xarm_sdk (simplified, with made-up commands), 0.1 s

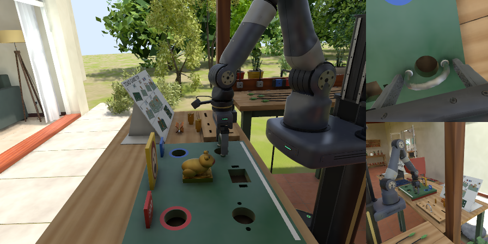R 392 48 72, 0 1 -100, -15 -99 -1, 94. Base. Camera 599 677 393, -12 -93 -34, -99 14 -5
arm.set_servo_cartesian([392.2, 47.5, 72.2, -179.6, 0.3, -8.6])
arm.set_gripper_position(728)
base.move(0.0, 0.0, 0.0)

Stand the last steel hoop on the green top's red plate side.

arm.set_servo_cartesian([392.8, 47.6, 104.3, -179.6, 0.2, -8.6])
